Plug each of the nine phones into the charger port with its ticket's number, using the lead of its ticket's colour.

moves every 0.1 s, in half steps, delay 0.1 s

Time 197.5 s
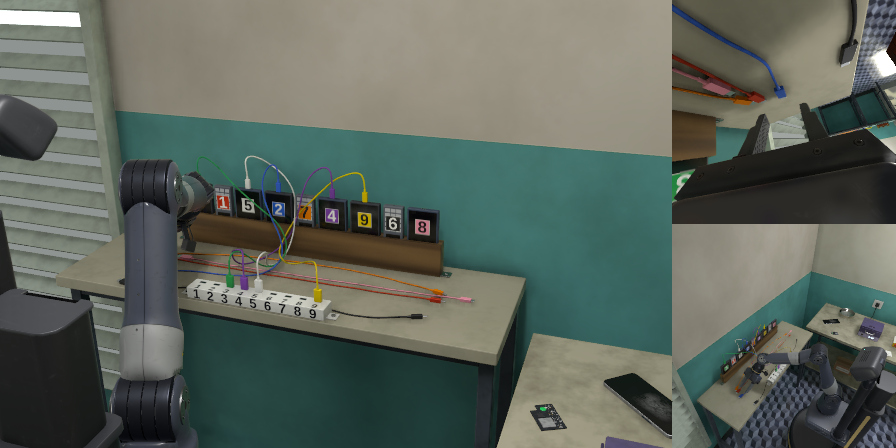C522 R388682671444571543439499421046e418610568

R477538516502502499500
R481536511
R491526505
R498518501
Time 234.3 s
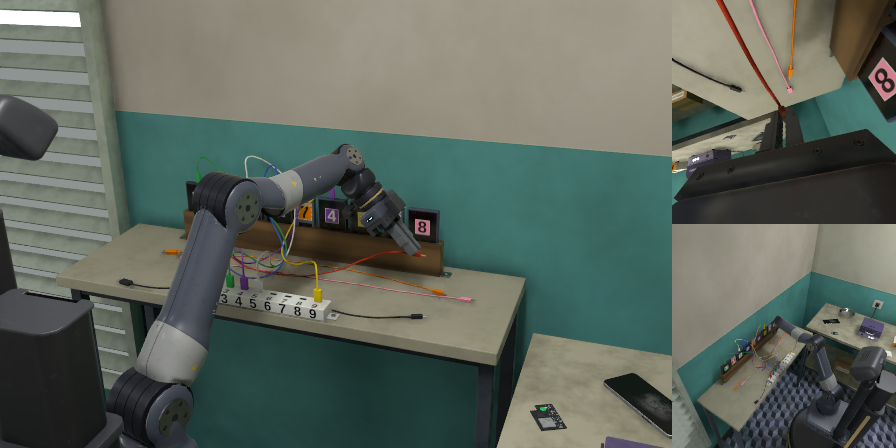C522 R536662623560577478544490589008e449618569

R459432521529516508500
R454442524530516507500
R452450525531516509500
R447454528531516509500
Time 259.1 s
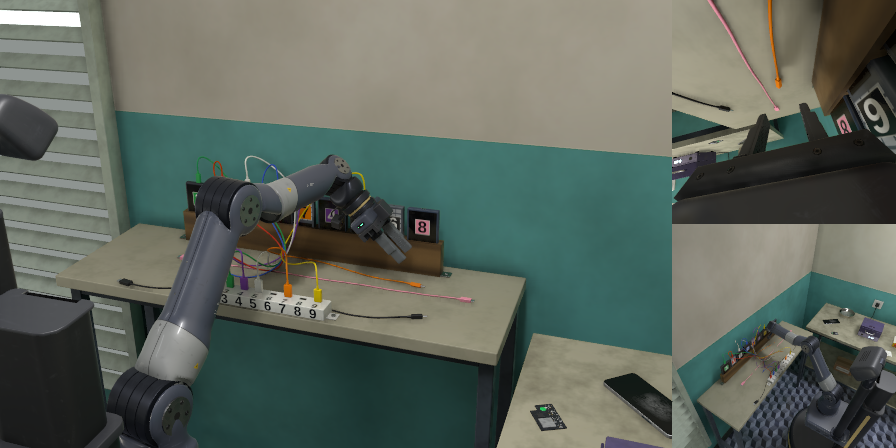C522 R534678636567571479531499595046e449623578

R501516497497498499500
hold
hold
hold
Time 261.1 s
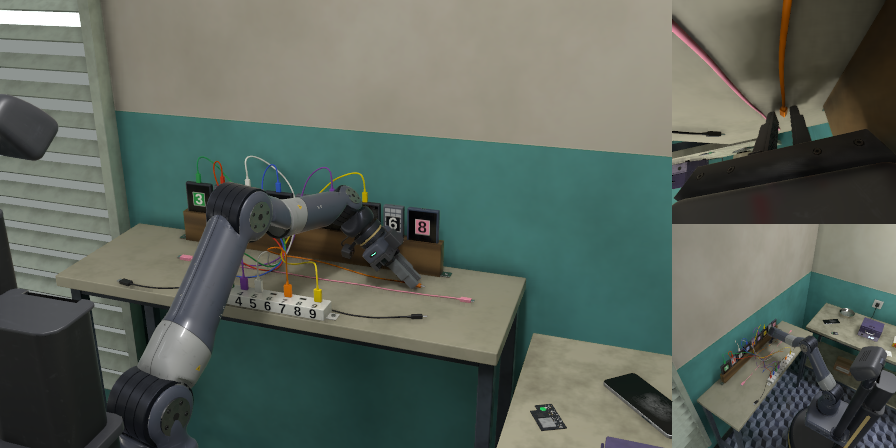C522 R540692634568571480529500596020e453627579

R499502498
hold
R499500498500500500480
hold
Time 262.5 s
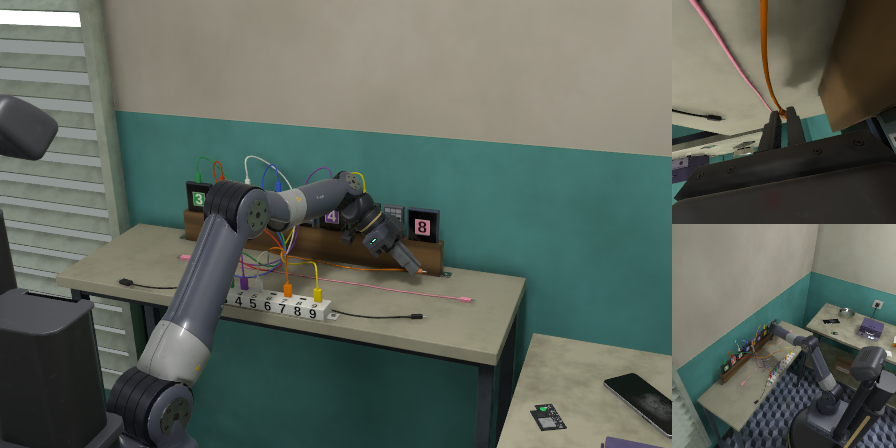C522 R540681634567572480530499596011e452625577

R492400502520510506500
R489408505527512509500
R485422507530514510500
R482436509531514509500
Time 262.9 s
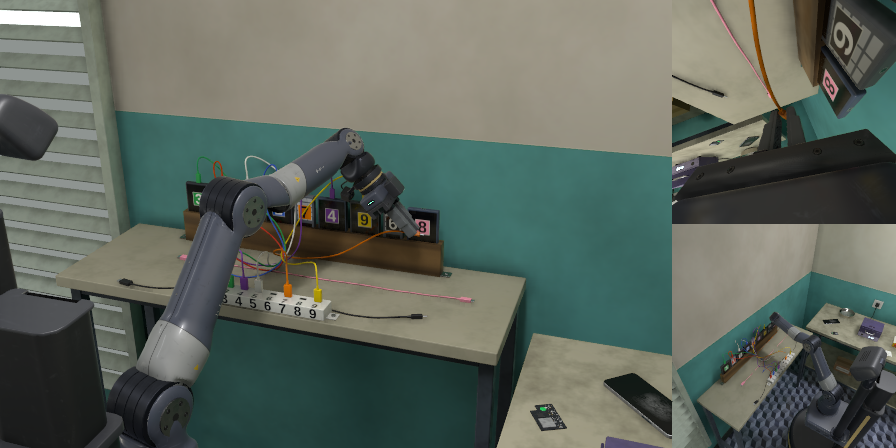C522 R538657635561578488538484591011e452622574

R478446514530514507500
R474450516531514509500
R474458518531514509500
R472460519532516506500
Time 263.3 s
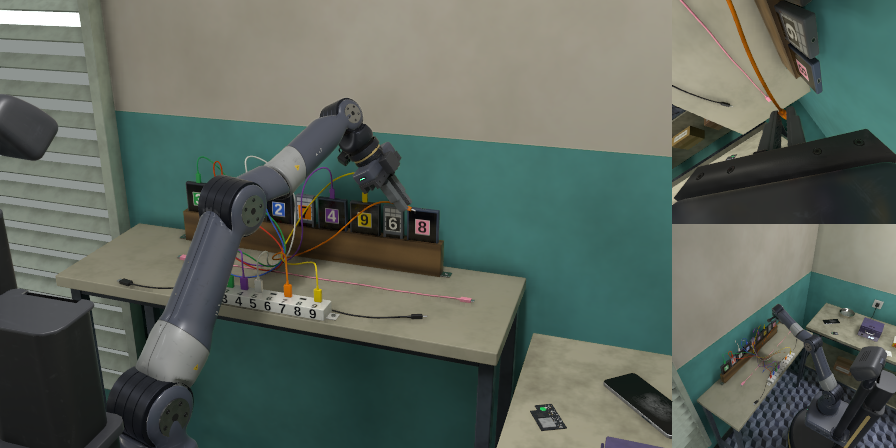C522 R533646638555583501549467580011e451621573

R470462523532516506500
R468464524532516506500
R466468525530516507500
R463466527531516509500
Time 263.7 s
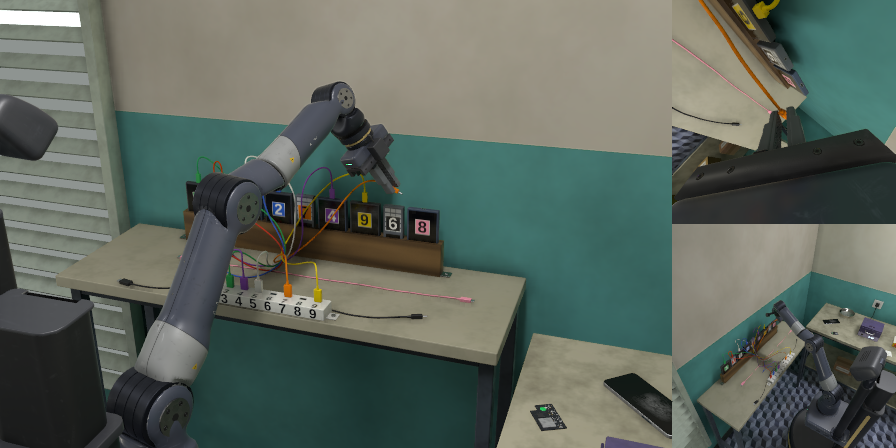C522 R526638643552584515560452564011e448618571

R461468528531516509500
R459468530530516507500
R456468532530516510500
R455470534531516512500
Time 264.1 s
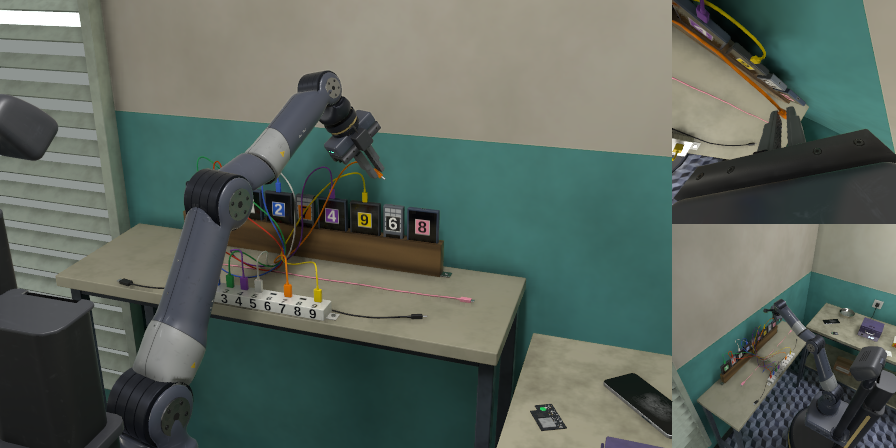C522 R517631650550582528570443543011e445616570

R453472538529516513500
R450472537529516513500
R449476539528516516500
R448478537527514517500
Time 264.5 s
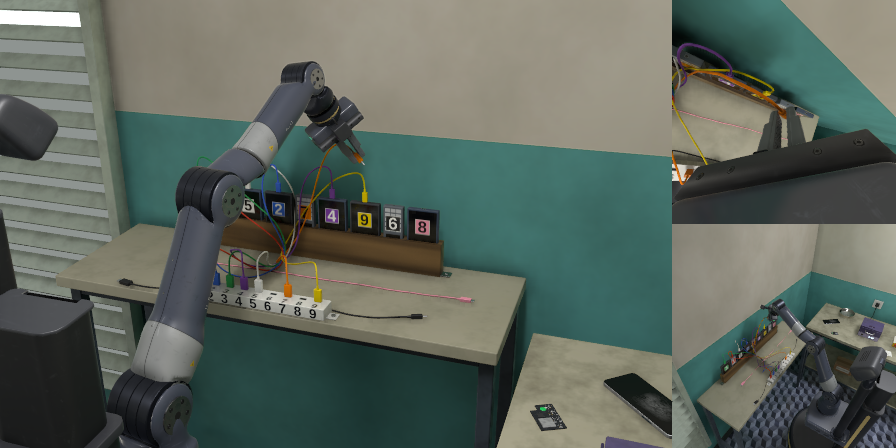C522 R507625659546580540580444521011e441615570

R447484540528514518500
R446488538526514519500
R444492539524512523500
R445500536523510526500
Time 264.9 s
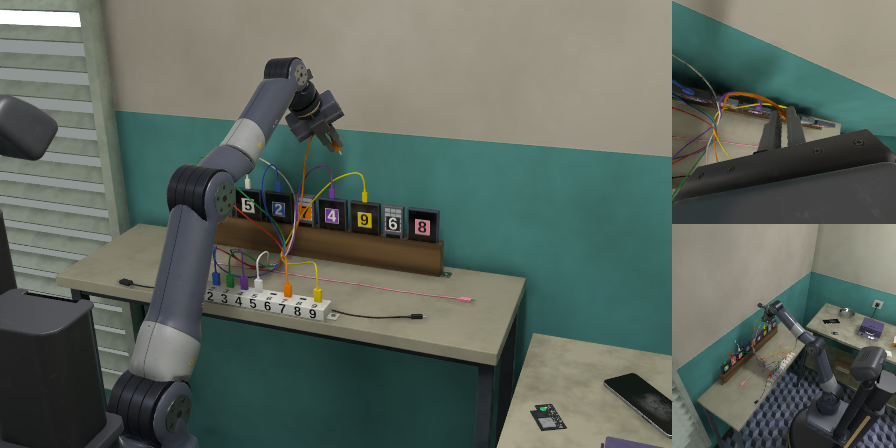C522 R495622668539577550589454502011e438614571

R448510534523510526500
R451520528521512527500
R455536523518512529500
R462550519515512528500
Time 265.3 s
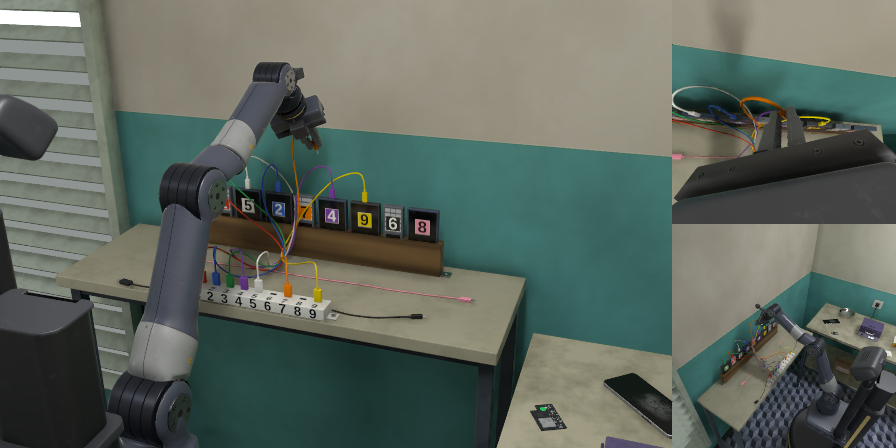C522 R483626675529575560596474487011e435612568

R474562511514516527500
R483572506513520525500
R492572502513522520500
R501562502511522514500
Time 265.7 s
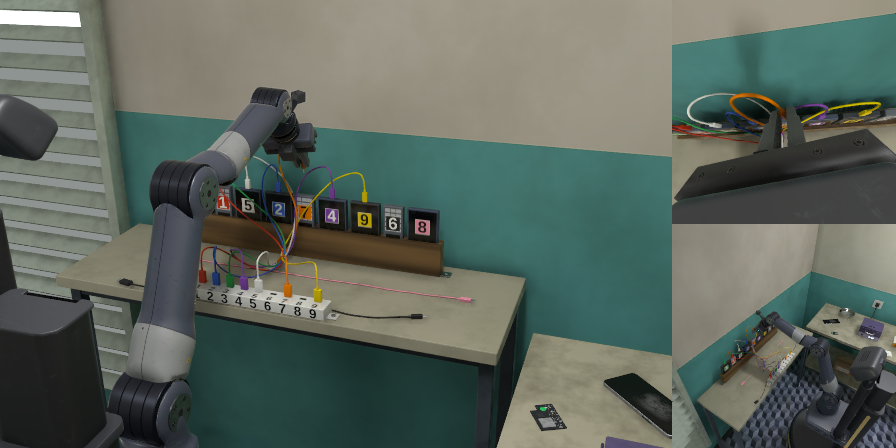C522 R478638678522573564596492475011e433610564

R504540502509516506500
R505520504507510500500
hold
hold
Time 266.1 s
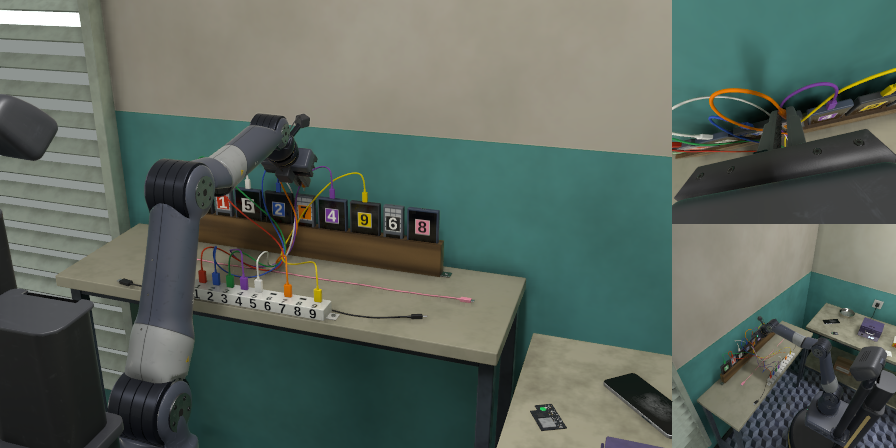C522 R479648680526570566593501462011e431609562

R499498498
hold
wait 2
R501500497
R502500499
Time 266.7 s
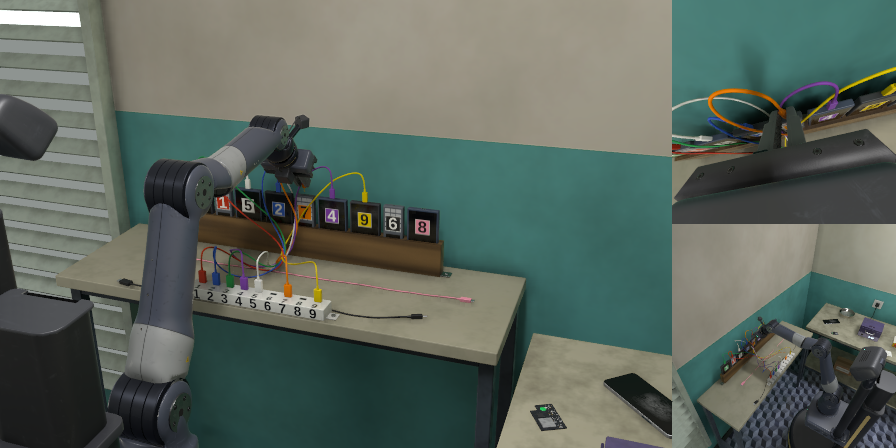C522 R479648680527570566593501462011e431609562

hold
hold
hold
hold
R502506499
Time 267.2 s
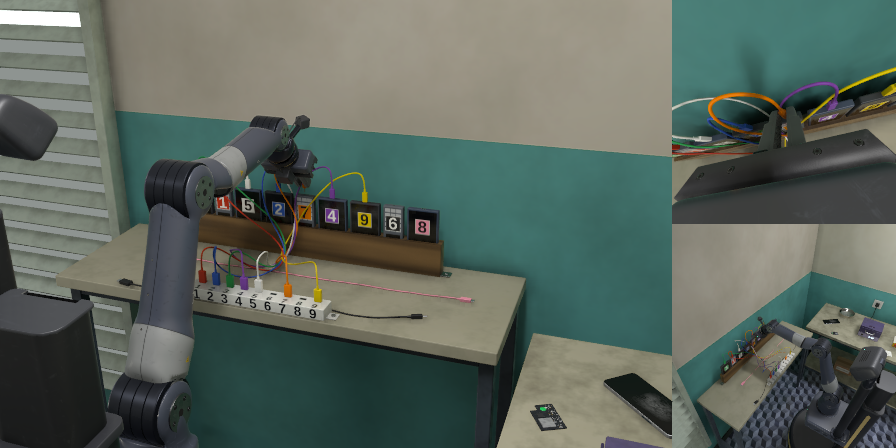C522 R479648680527570566593501462011e431609563

R502512499498502501500
R502512499
R500508500
R499508498
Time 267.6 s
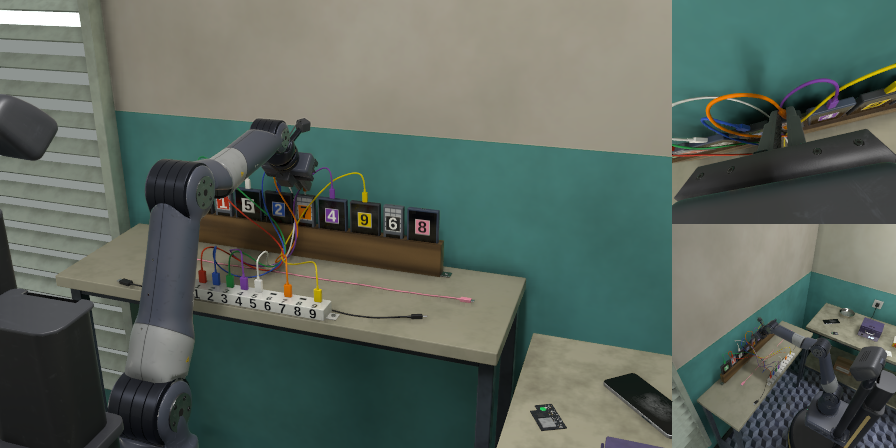C522 R479651680527570566592501462011e432610563

R499508498
hold
hold
R502516499
R503526501497500502500
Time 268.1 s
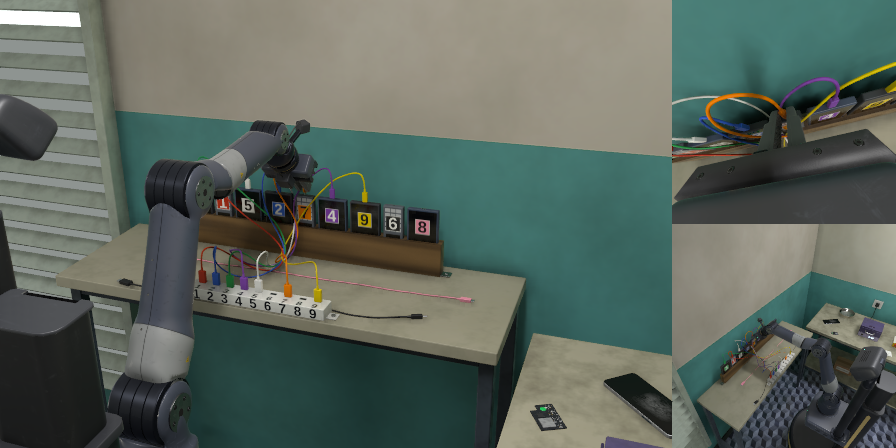C522 R479651680527570566592501462011e431609563

R501532502495500503500
R501538502
hold
R501530502
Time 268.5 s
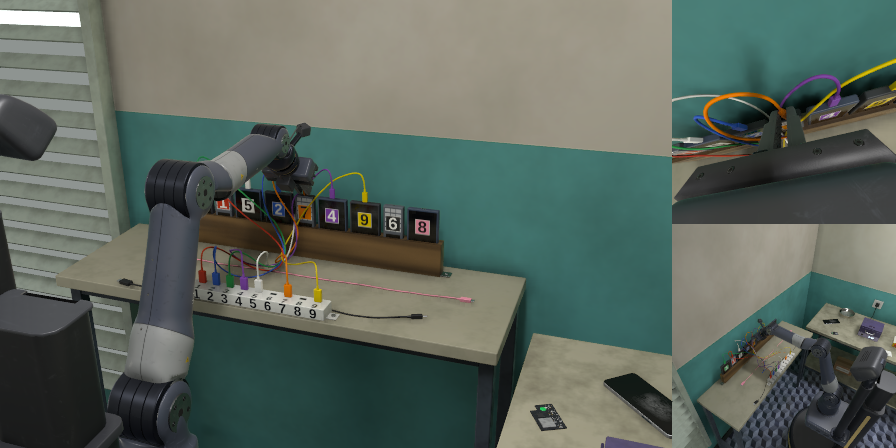C522 R479653680527569567592501462011e432609563

R501520502
R500508500497500502500
R502502499
R501498497
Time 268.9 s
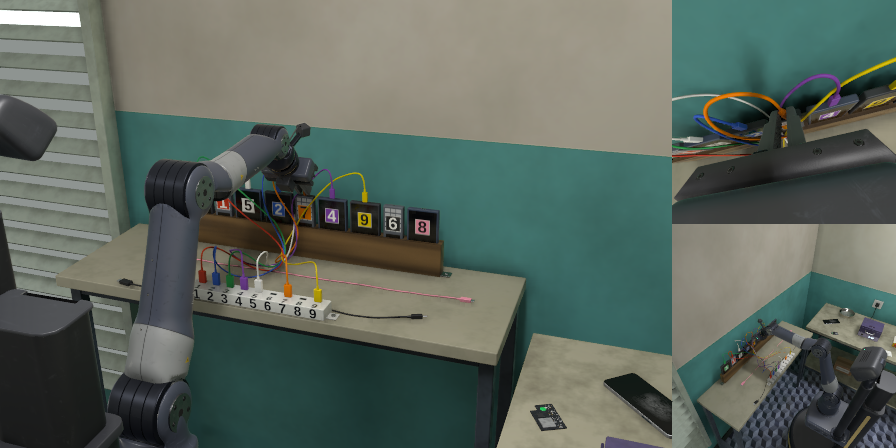C522 R479653680527570566592501462011e431609563

R501496497
hold
hold
hold
